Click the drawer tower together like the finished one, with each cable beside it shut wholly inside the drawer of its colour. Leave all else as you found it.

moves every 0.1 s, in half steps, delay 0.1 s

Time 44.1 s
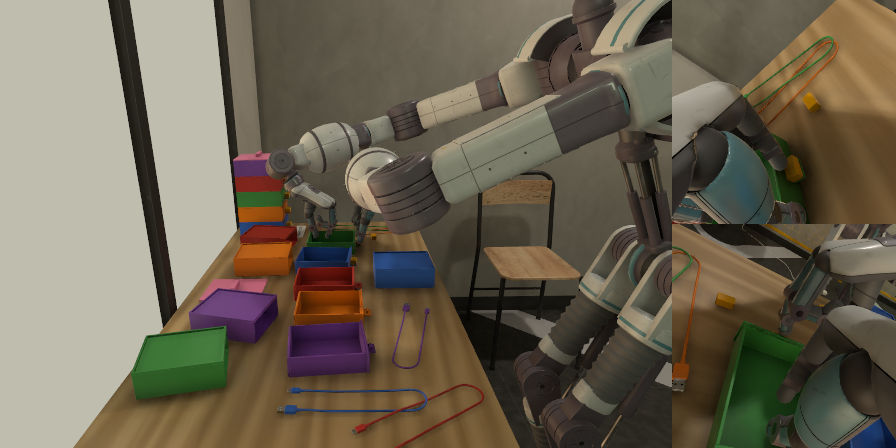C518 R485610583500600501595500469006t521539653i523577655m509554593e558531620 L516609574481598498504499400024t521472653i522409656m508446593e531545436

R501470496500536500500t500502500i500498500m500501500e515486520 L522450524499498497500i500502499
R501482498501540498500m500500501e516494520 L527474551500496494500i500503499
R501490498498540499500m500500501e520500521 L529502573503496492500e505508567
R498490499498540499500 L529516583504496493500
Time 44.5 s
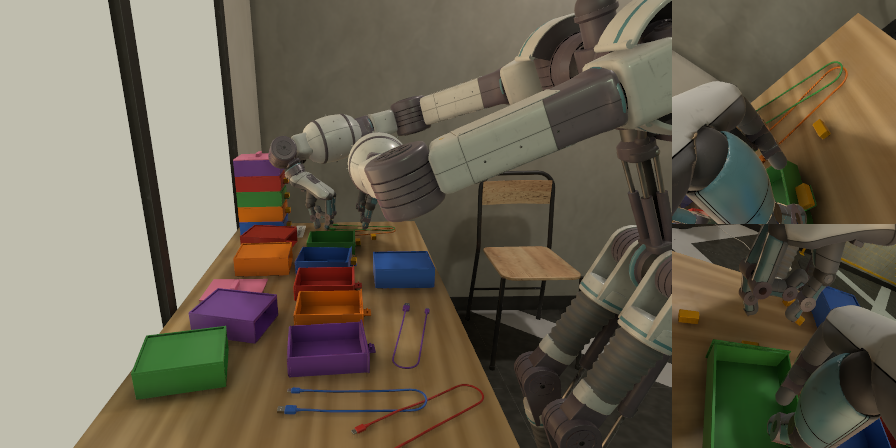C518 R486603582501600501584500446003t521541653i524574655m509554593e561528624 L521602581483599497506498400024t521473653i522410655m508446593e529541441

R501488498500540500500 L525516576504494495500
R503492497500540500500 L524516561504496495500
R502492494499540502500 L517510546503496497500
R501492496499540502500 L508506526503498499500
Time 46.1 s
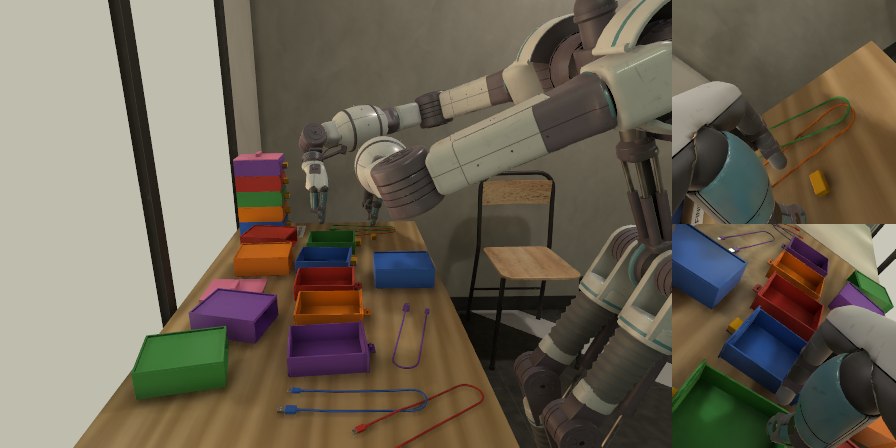C518 R485596579500600501497501400003t521541653i524575655m509554593e584524643 L527605598488599500510501400024t521473653i522410655m508446593e533546458

hold
R500500500
hold
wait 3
L510518509503500499500
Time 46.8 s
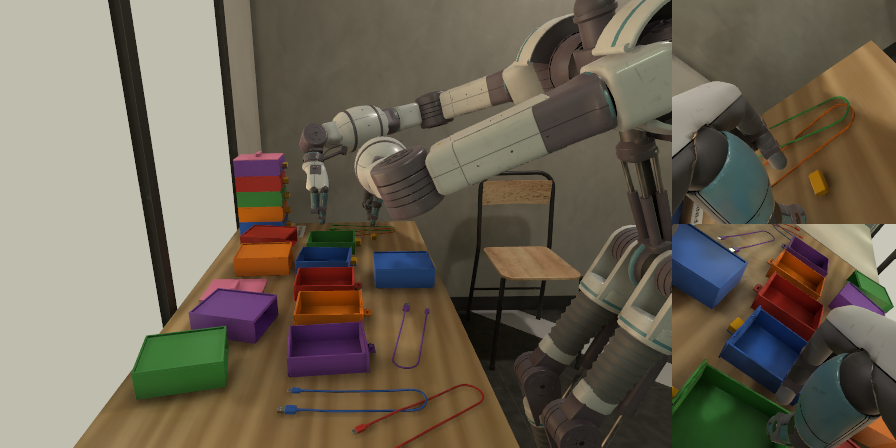C518 R486597579500600500497500400003t521541653i524575655m509554593e585524643 L527605598488599500510501400024t521473653i522410655m508446593e533546458

L517536518504500499500
L517544518504500499500e515524511
L510538514
L504534506502500501500
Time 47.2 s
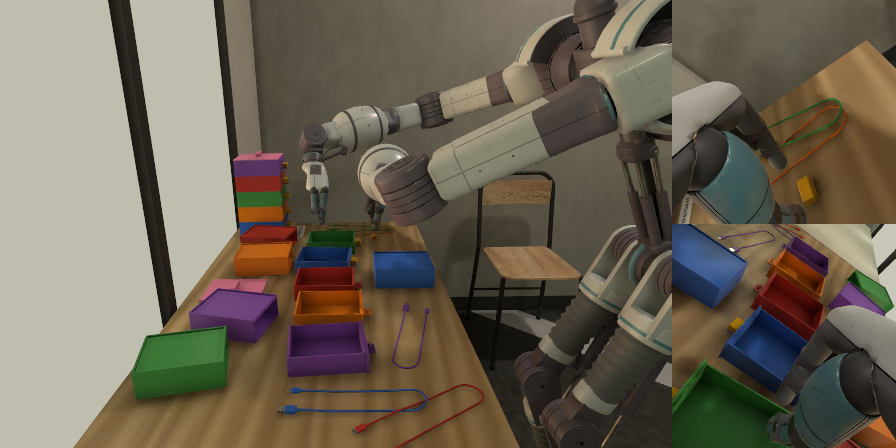C518 R486597579500600500497500400003t521541653i524575655m509554593e585524643 L529611601488599502510503401024t521473653i522410655m508446593e536550460

L504532501t500499500i500501500
L502530501t500496500i500504500
L500528500
L500520500t500496500i501505500
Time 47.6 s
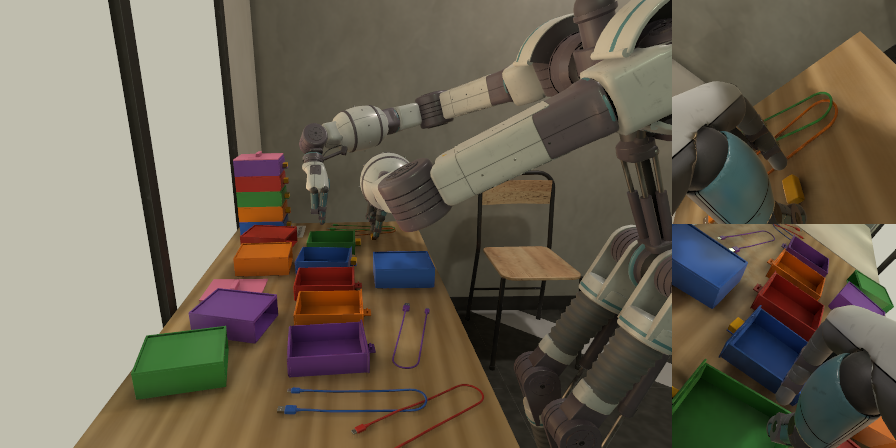C518 R486597579500600500497500400003t521541653i524575655m509554593e585524643 L530618602488599503510504401023t522472653i522411655m508446593e538553461

Lt500497500i501505500
Lt500497500
Lt500497500i500504500
Lt500497500i500504500
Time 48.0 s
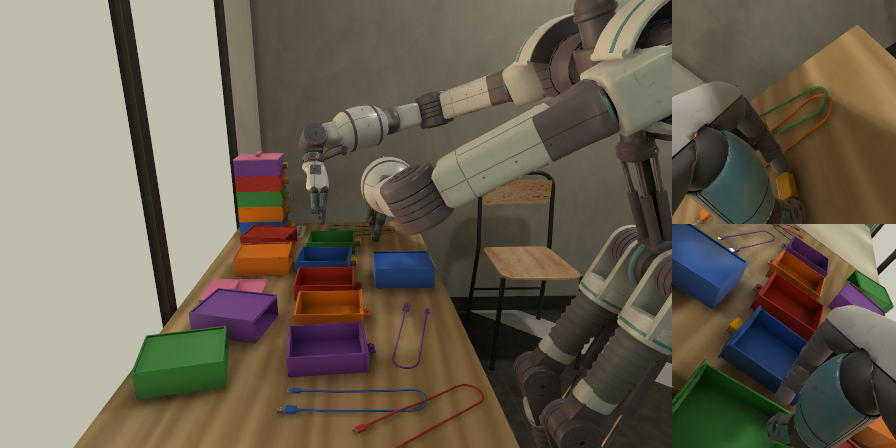C518 R486597579500600500497500400003t521541653i524575655m509554593e585524643 L530620602488599503510504401016t522468653i523417655m508446593e539554461

R499500496 L500496500t500496500i500504500
R499502470 L500474500t500496500i500505500
R497504440 L498450499t500492498i501509498
R495504412 L497430497t502474491i504527490m501500497e477464492
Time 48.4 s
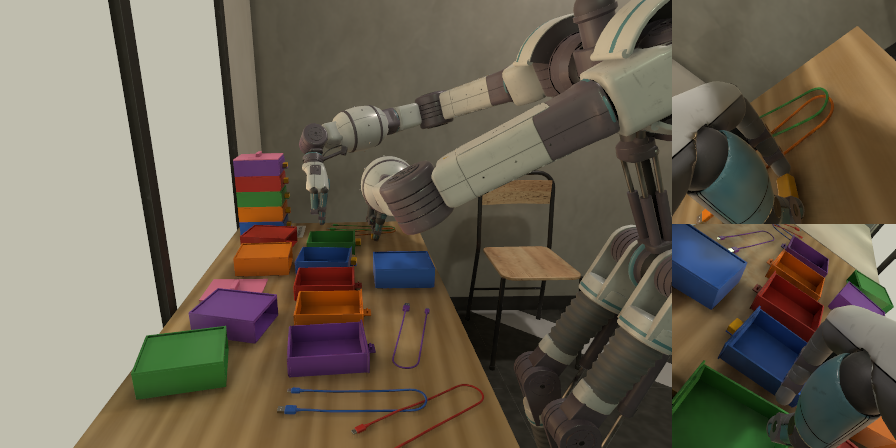C518 R486597577500600500497500400003t521541653i524575655m509554593e584525643 L530618602488599503510504401012t522465653i523420655m508446593e538554461

R494506399 L496426486500502500500t505458481i508541479m501500496e474460483
R495506393 L490440459t506454478i509545476e475468456
R494506391 L484460427500502500500t506453478i509545476m500500496e478480427
R495504389 L477482404m500500496e482490403
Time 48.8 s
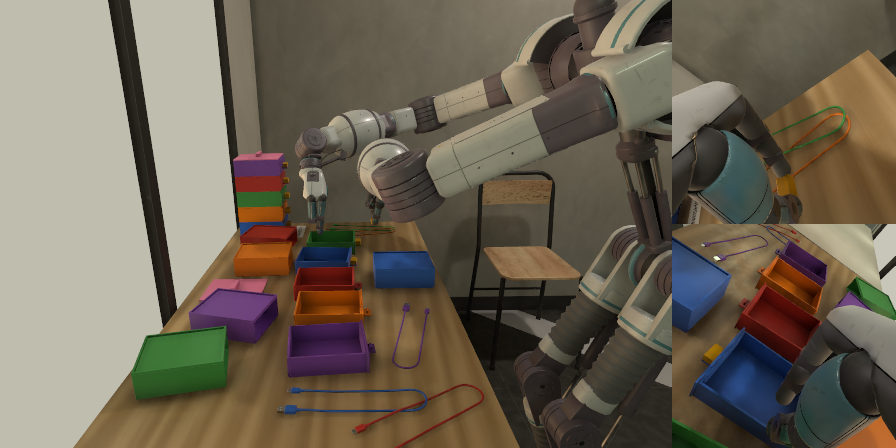C518 R485598557500600501497501400003t521541653i524575655m509554593e577528637 L529604598488599503509504400008t521463652i524422654m509446589e533547457

R494504391e453512459 L475496393501502498500m500500496e487494393
R496506391e453512457 L475506386499504497500t509454478m500500496e492494390
R494506392e452514453 L474506388e499490390
R495506395498502499500e454516449 L476506389498504499500t511454478m500500496e502488391
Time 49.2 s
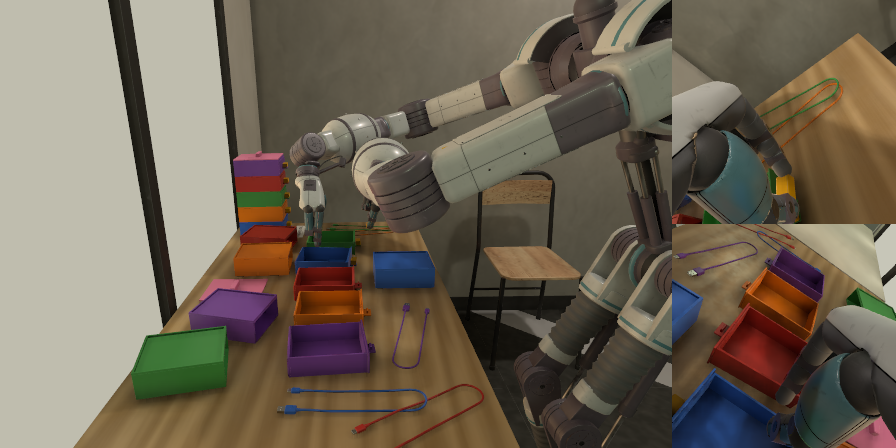C518 R483599534500600501497501400003t521541653i524575655m509554593e567531628 L524602577488599504507505400008t518463652i524422654m509446584e531545435

R494504399e456514449 L474506388e507486391
R496504410 L475506386499504497500e511484392
R498504430 L475506386t511454478m500499498e516482394
R499502460 L474506388500502500500e519478397
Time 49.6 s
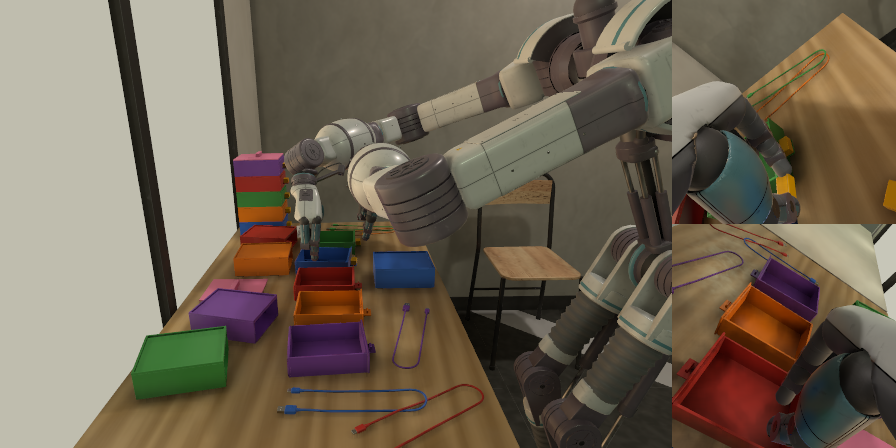C518 R482600513501600500496500400003t521541653i524575655m509554593e558534618 L519603554488599504505504400008t519463652i524422655m509446580e532543412

L476506389500502500500
L476506389499504497500
L473504390
L473504390498504499500e534470410
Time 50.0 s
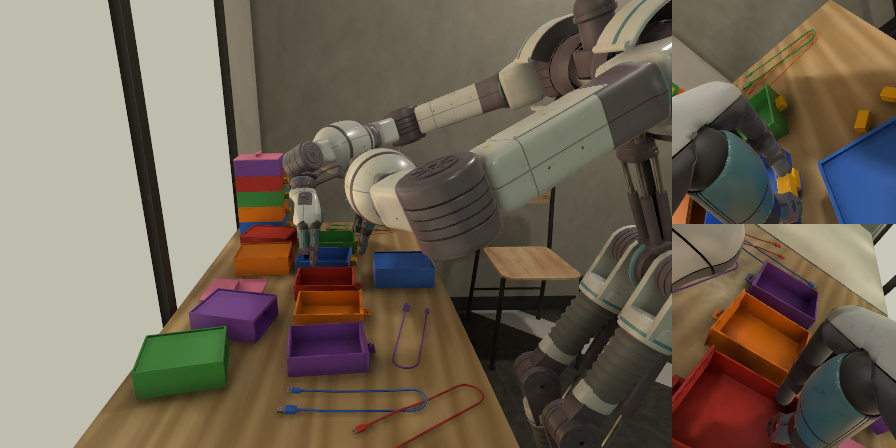C518 R482601508501600500496500400003t521541653i524575655m509554593e555535615 L514604530488599504503505400009t521463653i524422654m509445579e538538390

L475506391e537470415
L478504402e535474427
L483504423501502498500e530482442
L491502457
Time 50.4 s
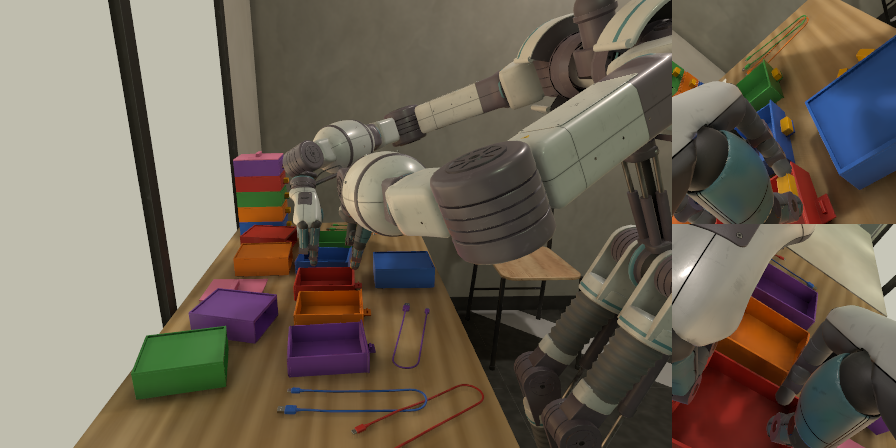C518 R482601508500600500496500400003t521541653i524575655m509554593e556535615 L509605508488599504501504400009t521463653i524422654m509445579e545533373

L496502486
L500502500498500499500
hold
R500504500 L501500503
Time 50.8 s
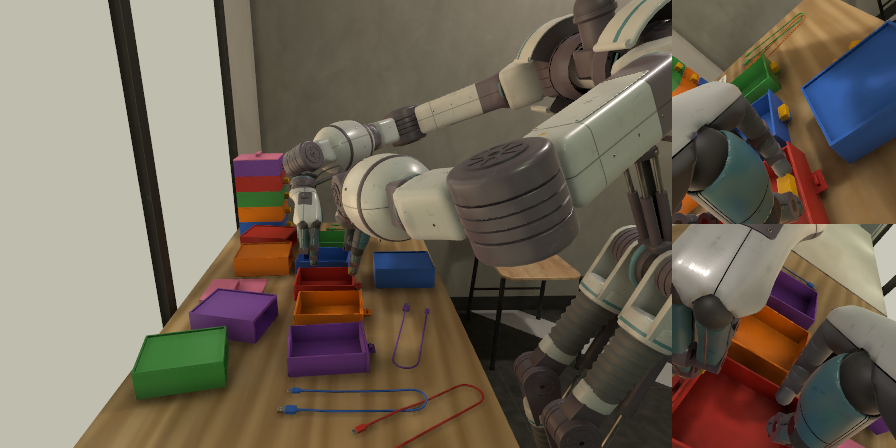C518 R482601508501600500496500400003t521541653i524575655m509554593e556535615 L508605502488599505500505400009t522463653i524422654m509445579e548532368

R503520499 L515502511500494500500
R505538497 L530508518500488500500
R508554496502500501500 L529520520500488500500
R505556497 L518528516500492500500
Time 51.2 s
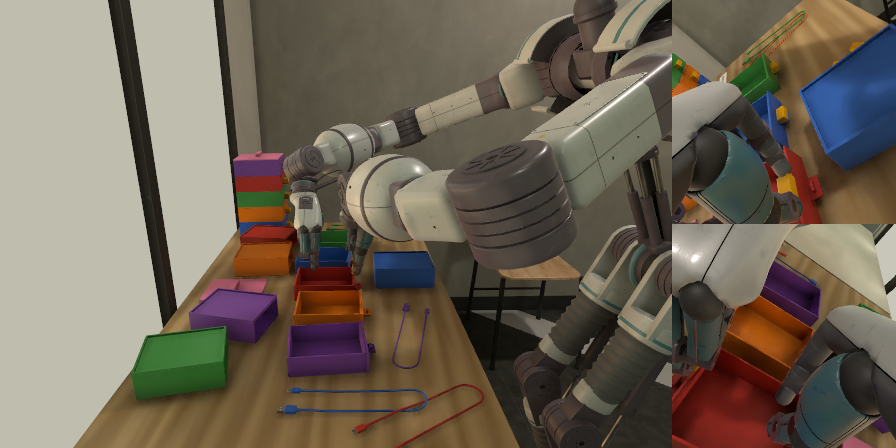C518 R483605508501600500496500400003t521541653i524575655m509554593e556537614 L511606504488599504504504400009t522463653i524422654m509445579e548533369

R505550497 L505534510
R503538499 L497534503
R501526498 L496526501
R503524499 L498516499
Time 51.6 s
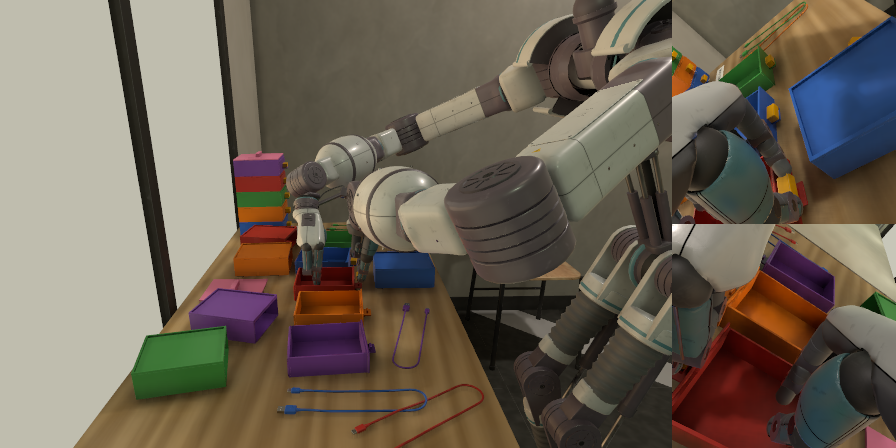C518 R483615507500600500496500400003t521541653i524575655m509554593e557541613 L513612506488599503508504400009t522463653i524422654m509445579e548538371

R502520501e499502496 L496506499
R499520502 L496504501
L497502503
L500504506
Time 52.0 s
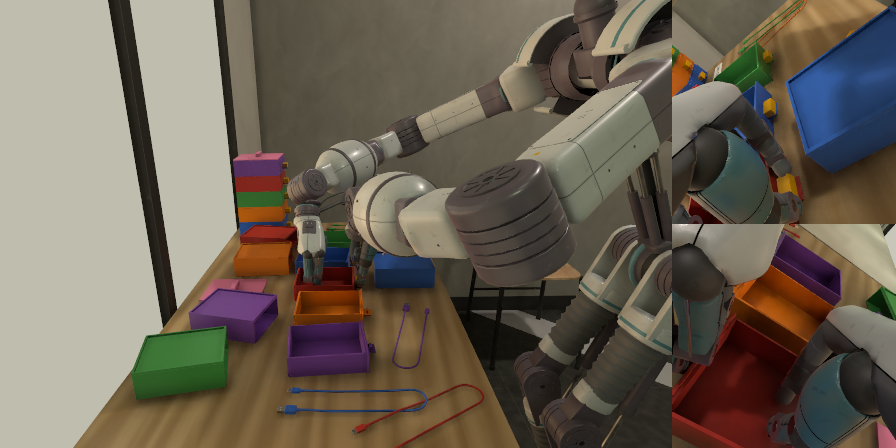C518 R484619507500600500496500400003t521541653i524574655m509554593e557543612 L512614506488599503508504400009t522463653i524422654m509445579e549539372

L503504505
L504504501
Ri500502500 L501504498
L499504497
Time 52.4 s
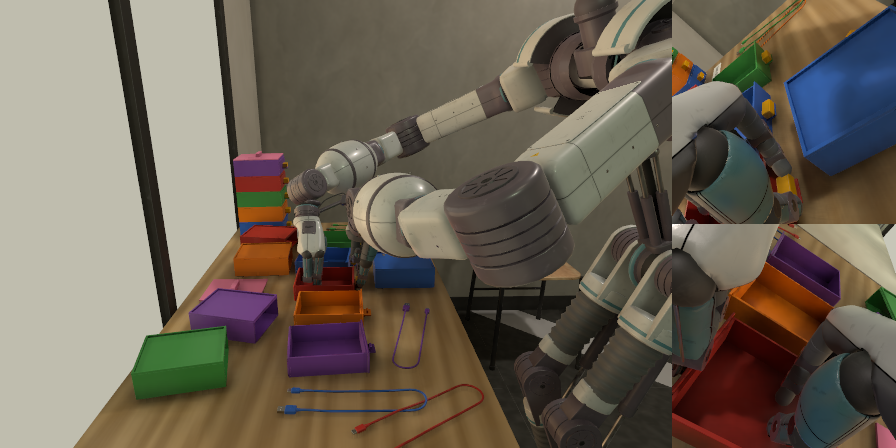C518 R484619507500600500496500400003t521541653i524573655m509554593e557543612 L513615507488599503508504400009t521463653i524422654m509445579e549539372

hold
Ri500502501
Rt501500500 Lt510454478i509545476
Ri499502501
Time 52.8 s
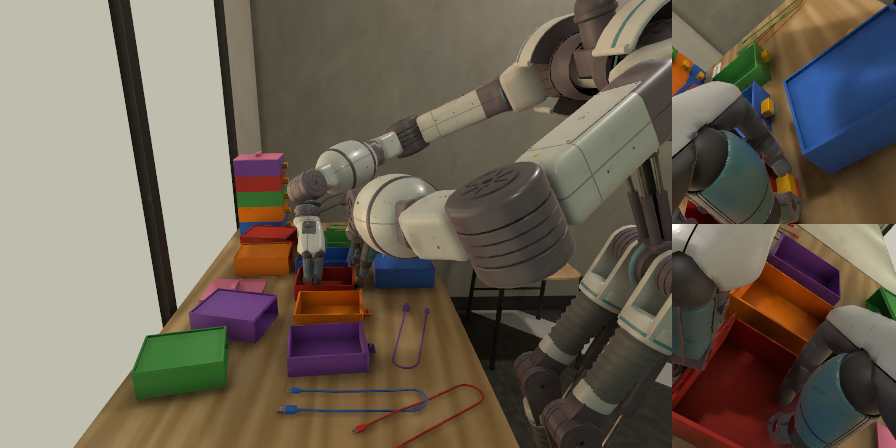C518 R484619507500600500496500400003t521541653i524574655m509554593e557543612 L512616507488599503508504400009t521463653i524422655m509445579e549539372

hold
hold
Lt504475492i504524491
Lt499500500i500501500
Lt500501500i500499500
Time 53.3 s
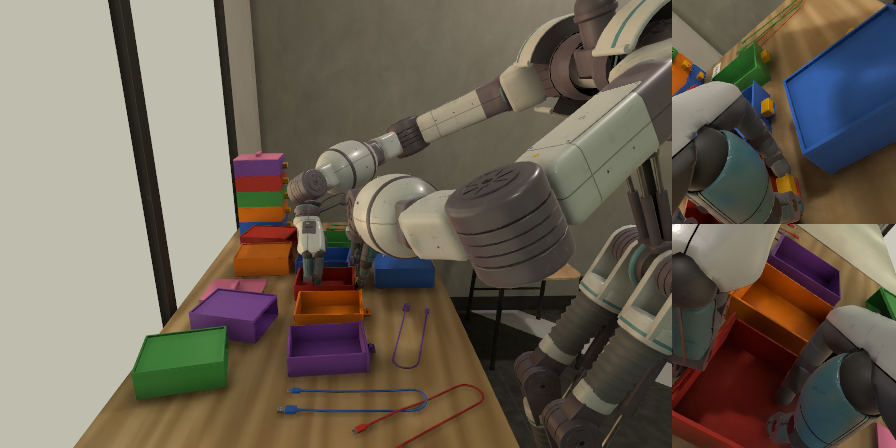C518 R484619507500600500496500400003t522541653i524574655m509554593e557543612 L512616507488599503508504400009t522463653i523422654m509445579e549539372

Ri499503501
Lt501500500i500500499
L498500499t501500500
Lt501504500i500496500m500500501
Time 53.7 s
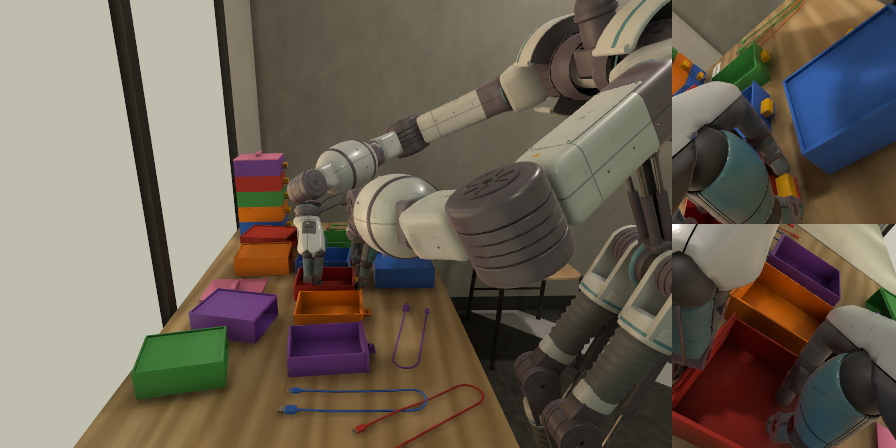C518 R484619507500600500496500400002t522541653i524574655m509554593e557543612 L513616507488599503508504400013t522465653i523419655m509445579e549539372

Lt500506500i499494500m500501506
Ri499504500 Lt499504500m500500507
Lt499501500i499499500m500500507
Li500501500m499500507
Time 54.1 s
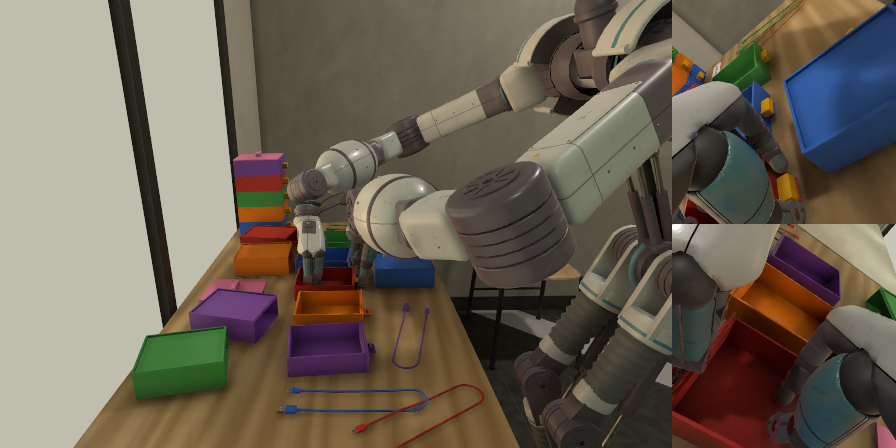C518 R484619507500600500496500400003t522541653i524574655m509554593e557543612 L512616507488599503508504400020t522470653i522414654m509445584e549539372

Rt499500500 Lt500499500m500500503
R500508500 L500492500m500500503
Rt500505499i500498500m500500499 L500474500m500500503
Rt501512497i502491498m500499496 L499470489497500503500
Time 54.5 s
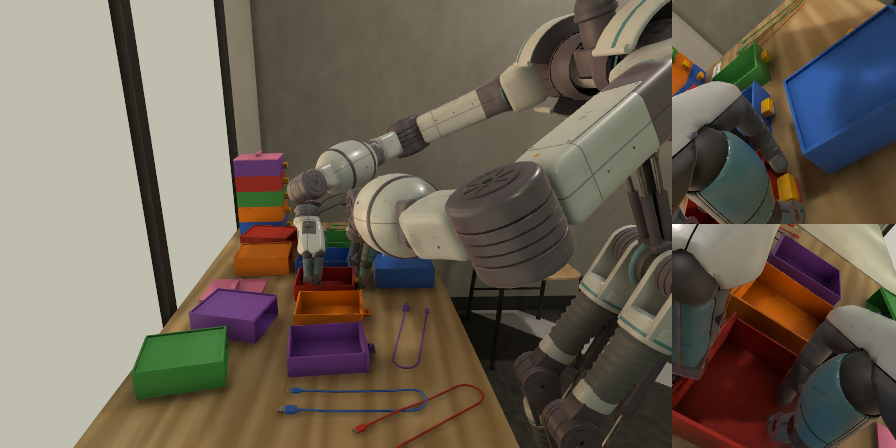C518 R484619507500600500496500400003t522541653i524575654m509554593e557543612 L513615507488599503508504400019t522470653i522414654m509445589e549539372

Rt502517494i503485495 L499482472493500508500
Rt500495501i500502501m500500501 L501498466492502512500m500500501e509484478
Ri498508503 L499508470494502511500e508490482
Ri498510503 L500508481
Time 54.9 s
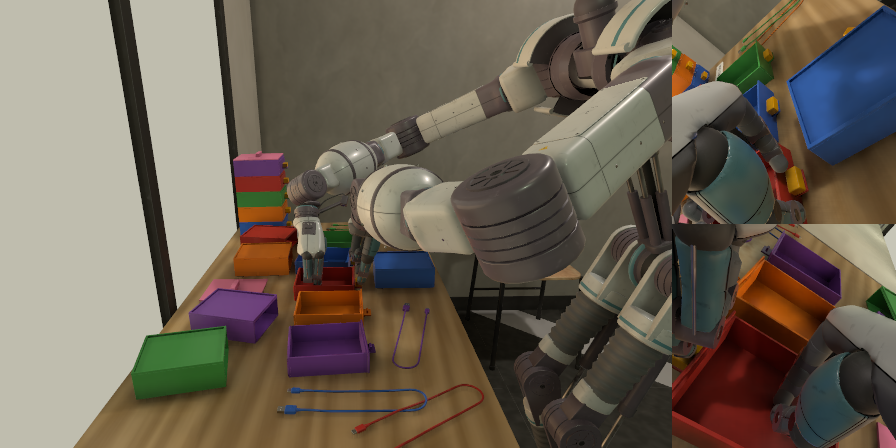C518 R483619507500600500496500400000t522550651i526567653m509554590e557543611 L512611502483599500507501400019t522469653i522414654m509446592e550536368

Rt499495501i498510502 L499506491497500501500
Ri498510502
Ri498509502
Ri498509502
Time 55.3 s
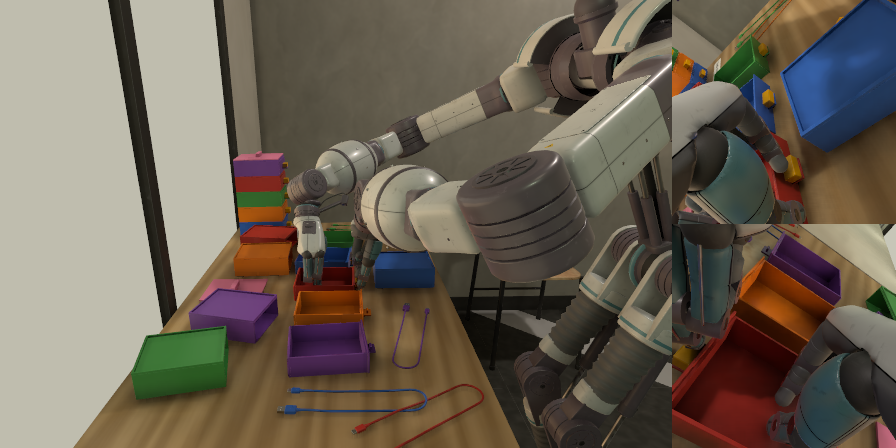C518 R484619507500600500496500400002t521541653i524573654m509554593e557543612 L512612500480598498506499400019t522469653i522414654m509446592e550535367

hold
Rt500501500
L498502499
hold
L498502499
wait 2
Ri499505502 L498504499
L498510499
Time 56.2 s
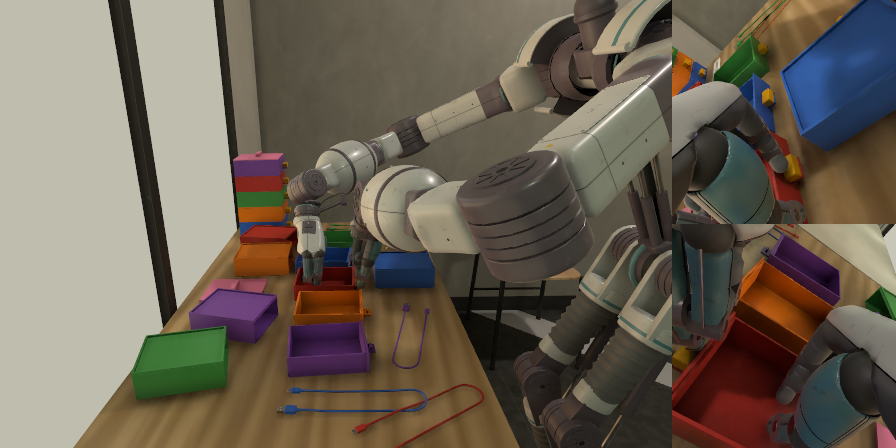C518 R483619507500600500496500400003t521541653i524576655m509554593e557543612 L512612499480598498507499400019t522469653i522414654m509446592e550535367

L500514500
Ri499505501 L500518500
L501522498
L501528496i500499501
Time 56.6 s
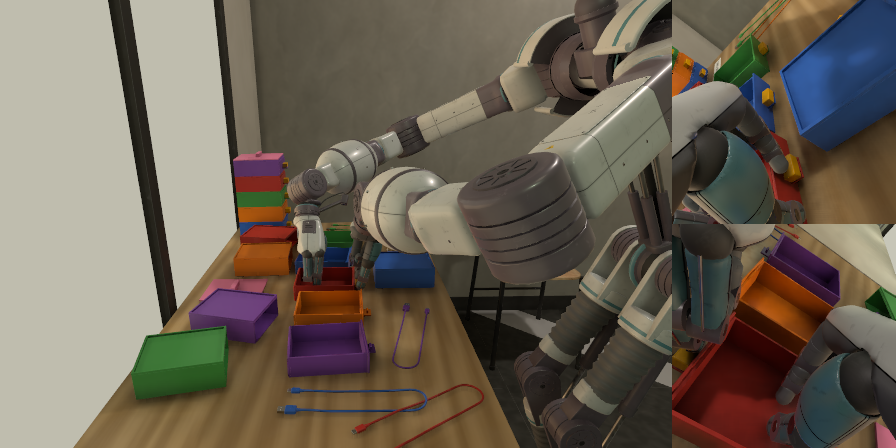C518 R484619507500600500496500400003t521541653i524575656m509554593e557543612 L512613500480598499507500400018t522469653i523416654m509446592e551536367

Ri499504500 L499530496
Li500497502
hold
Li499496502
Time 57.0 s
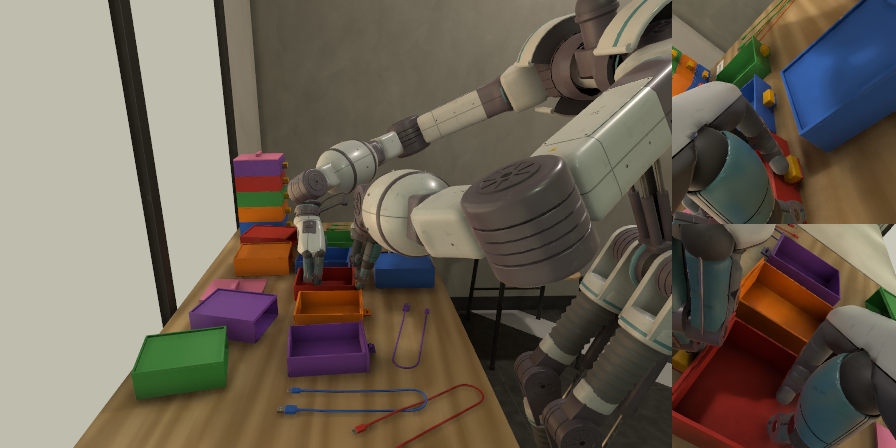C518 R484619507500600500496500400003t521541653i524576655m509554593e557543612 L512613500479598501507502400017t522470653i523417654m509446592e551537367

hold
R499498502t500498500i499504500 L501518496i499495501
R497480501 L504498495491500497500i499495501
R496456501 L505474497489500496500t500503500i499492501
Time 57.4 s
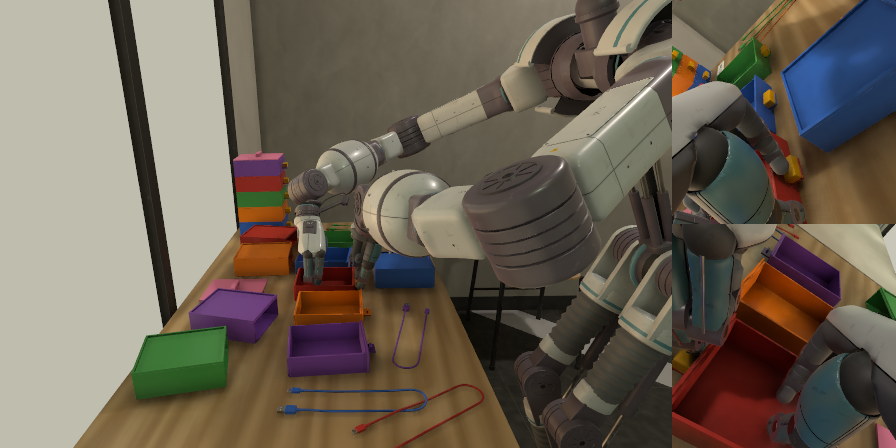C518 R484619507500600500496500400004t521541653i523578655m509554593e557543612 L512613500480598501507502400018t522469653i523416655m509446593e552537366

R496438501i499501500 L508448501492500499500t500504500i499492500
R489432503500498500500t500502500i500495500e488466504 L515436511496504501500i500497499
R472440503t501510497i502489497m500500499e481468494 L527444526499514497500i500501499
R449448506t500501500i500497500m499500500 L529462545499524496500
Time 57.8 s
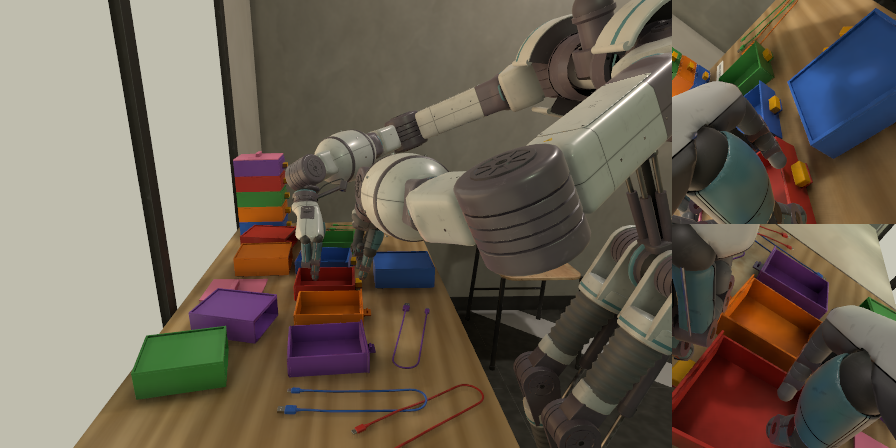C518 R483608508500600500497500400006t521540653i523579655m509554593e556538614 L514604500480598496506497400025t521473653i522408655m509446593e549533367

R436464508t500502499i500496499m499500500 L528484562500532494500
R436474510t501513496i502485495m500500497 L530502573500536494500i500501500e456494563
R449480508500498500500t500498501i500501500m501500500 L529504577502538494500e456498570
R466482506t501503499i501496499m501500499 L532504576502538494500e461504573
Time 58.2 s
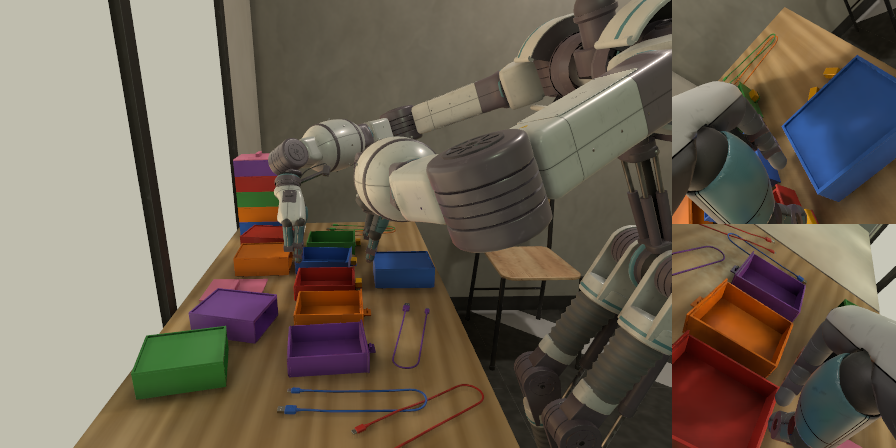C518 R471599509501600500497500400000t522547651i525569653m508554592e551534609 L520600512483599500485497401025t522473653i522410655m509446593e542529376

Rt500493502i499508502m500500502 L534508575502538494500e466512577
Ri499505502 L532512574502538494500e468514582
L532516576500538494500
R500504500 L530516575500536494500
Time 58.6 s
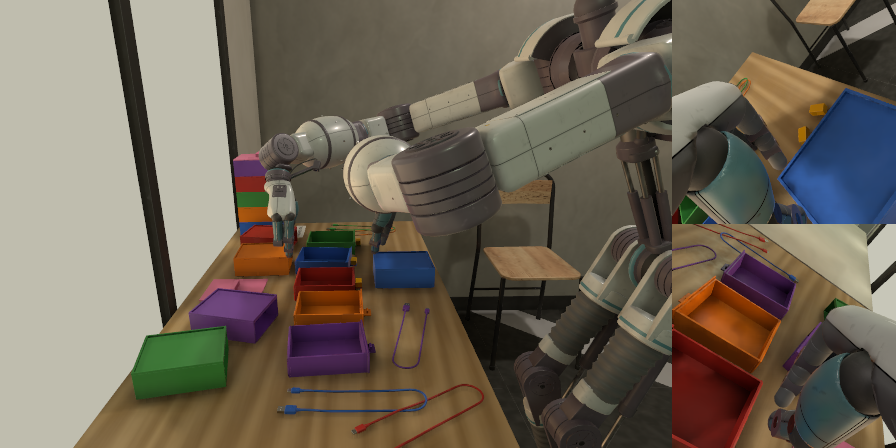C518 R467596510500600500498500400000t522544652i524573654m509554592e549533607 L527601528488599505458499409025t522473653i522410655m509446593e534531392

L529516573500534494500
L526516561499530496500
L522514547501524496500
L513508530501516498500e495506540
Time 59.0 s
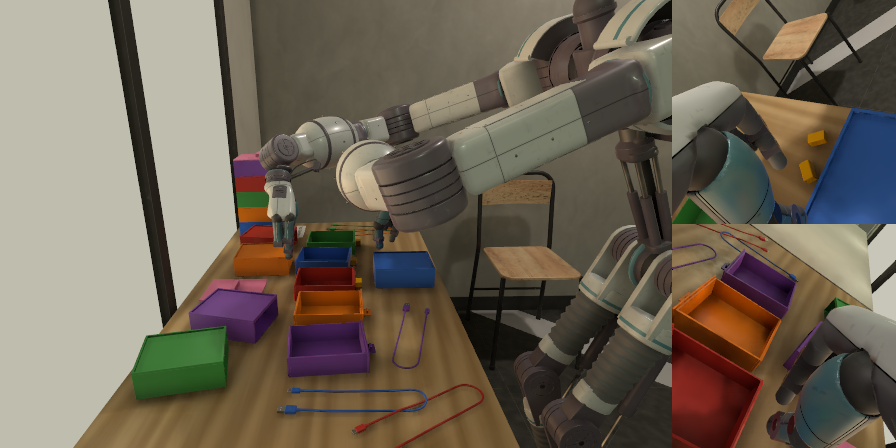C518 R467596510500600500498500400002t522542653i524575655m508554593e549533607 L533604543493600507437501423025t522473653i522410655m509446593e530536411

L506504513
hold
hold
hold
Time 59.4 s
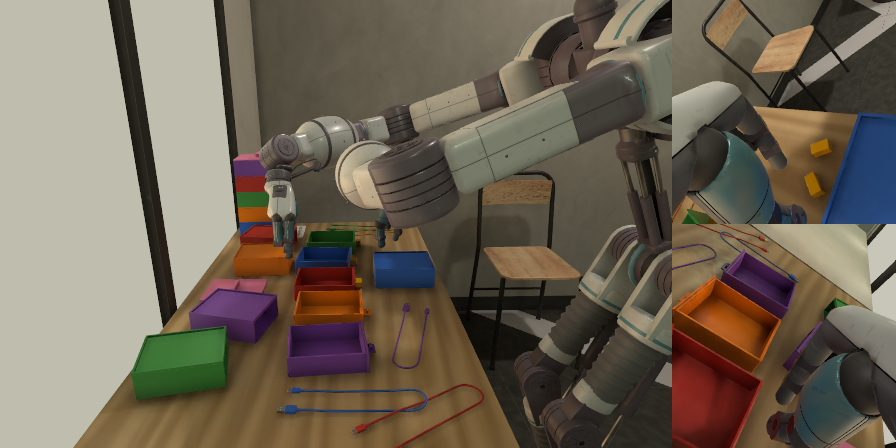C518 R467596510500600500498500400002t522542653i524575655m508554593e549533607 L535605547495600508431502428025t522473653i522410655m509446593e529537416

L512506508504498501500
L525512515506496500500
L523526512506496500500
R500500500 L511536506
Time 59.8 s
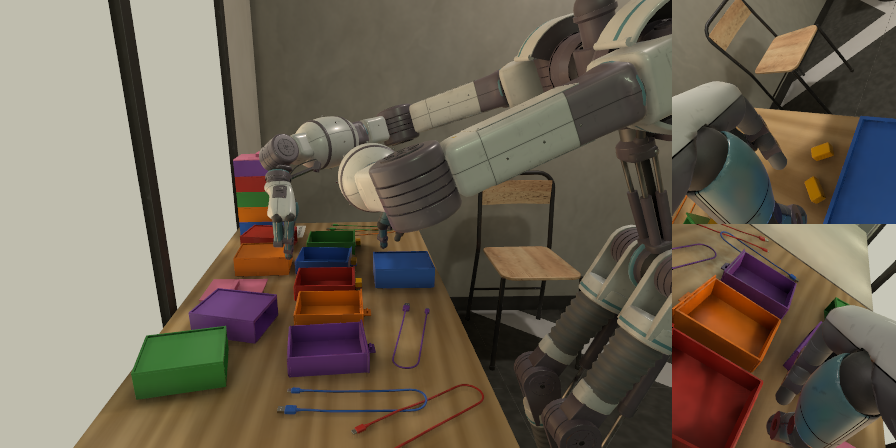C518 R467596510500600500498500400002t522542653i524575655m508554593e549533607 L538606548494599510432504427025t522473653i522410655m509446593e530538416

L504542501
L503538499e506514502
L506532496
L506524494t500499500i500502500
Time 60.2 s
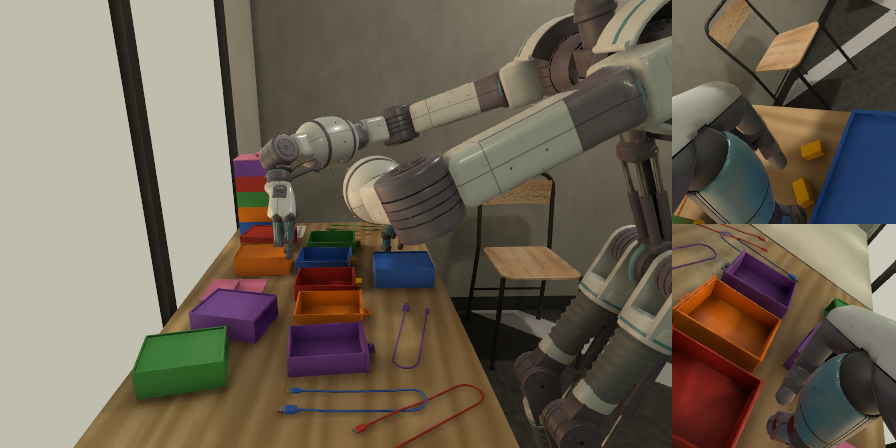C518 R467596510500600500498500400002t522542653i524575655m508554593e549533607 L539614549494599511433505426025t522473653i522410655m509446593e532543416

L506524494t500496500i501505500
L501524496
L500516500t500496500i501505500
L499506502t500497500i500505500
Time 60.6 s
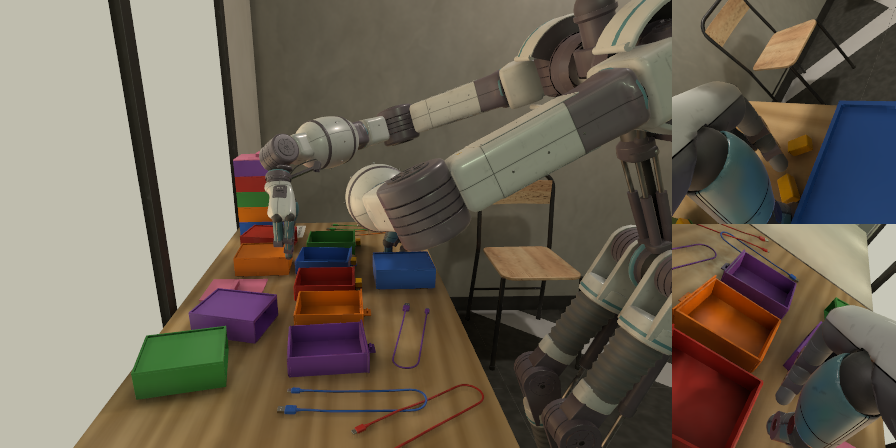C518 R467596510500600500498500400002t522542653i524575655m508554593e549533607 L540619548494599511433505426020t522470653i523414655m509446593e533545416

Lt500497500
Lt499496500i500505500
Lt500496500i501505500
L500496500t500496500i501505500
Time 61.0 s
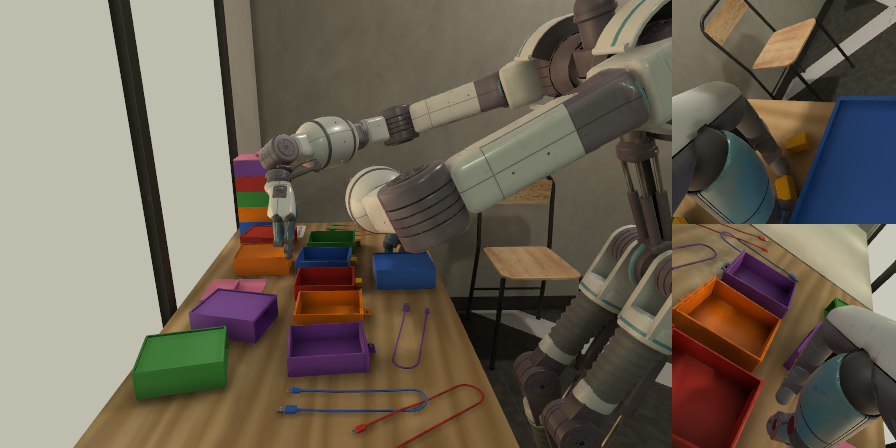C518 R467596510500600500498500400002t522542653i524575655m508554593e549533607 L540620548494599511433504426014t522467653i523419655m509446593e533546416

L500476500t501492498i501508498
L498450499t503473491i504526490m500500497
L497432495t505457482i508541480m500501496e485460489
L496426488500496500500t506453478i509544476
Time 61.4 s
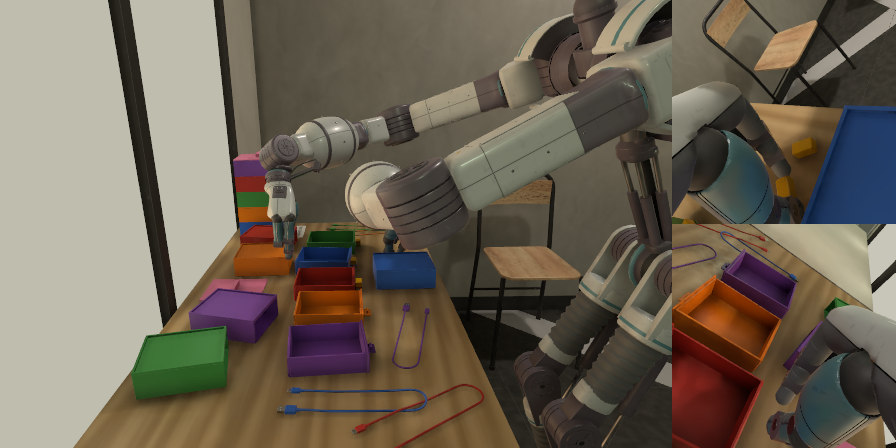C518 R467596510500600500498500400002t522542653i524575655m508554593e549533607 L540615548494599511433504426010t522465653i523422655m509446592e532544415

L487438464500490500500t506453478i509546476m500500496
R501502496 L477458436500482500500t507453478m500500496
R510502476 L470480408499476497500i509546475m500500496e518476401
R522504453 L465492396501474498500m500500496e530478392
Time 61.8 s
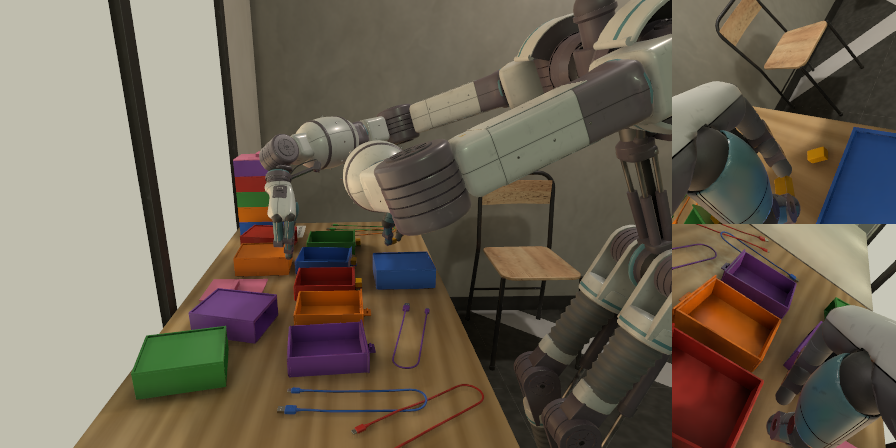C518 R467597510500600500498500400002t522542653i524575655m508554593e549533607 L537602541493599511438504421008t518463652i524422655m509446587e531536406

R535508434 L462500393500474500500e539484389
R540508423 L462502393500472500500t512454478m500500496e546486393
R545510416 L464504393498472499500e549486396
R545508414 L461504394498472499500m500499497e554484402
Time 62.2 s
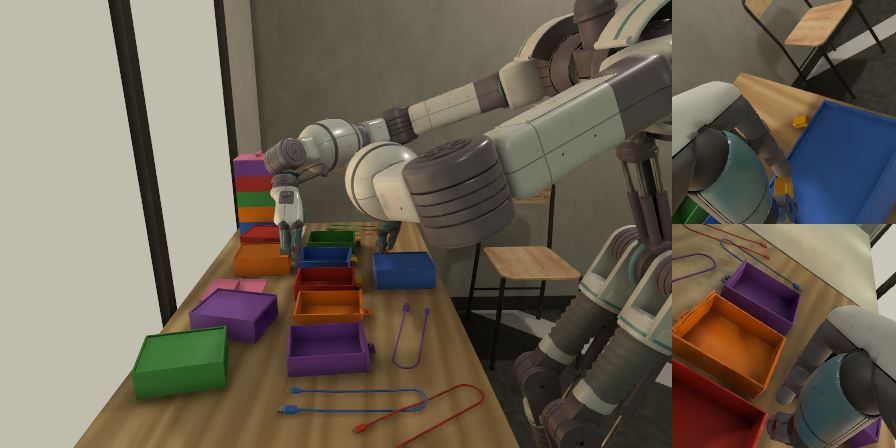C518 R473598497500600500498500400002t522542653i524575655m508554593e547535603 L530601519491599509455504411008t517463652i524422655m509446582e539532383

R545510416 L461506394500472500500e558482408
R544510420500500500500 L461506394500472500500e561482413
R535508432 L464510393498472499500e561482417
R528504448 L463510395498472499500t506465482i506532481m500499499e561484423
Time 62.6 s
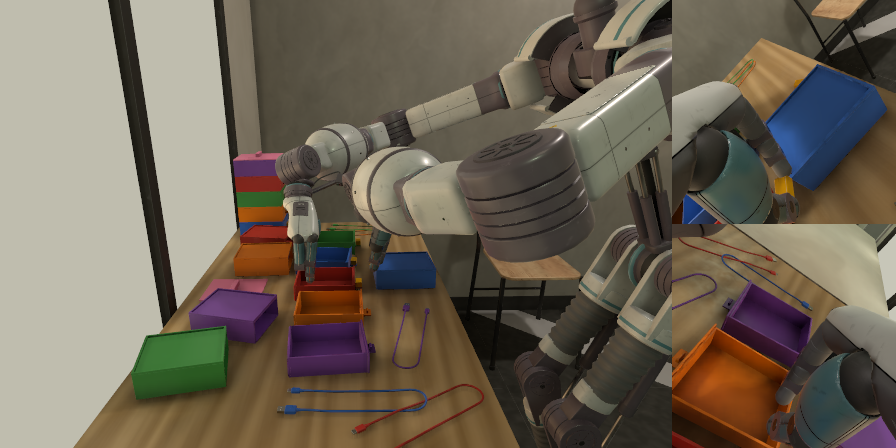C518 R482600480500600500498500400002t522542653i524575655m508554593e544537597 L522602496490599507474504404000t521450649i526437650m509445579e551529363

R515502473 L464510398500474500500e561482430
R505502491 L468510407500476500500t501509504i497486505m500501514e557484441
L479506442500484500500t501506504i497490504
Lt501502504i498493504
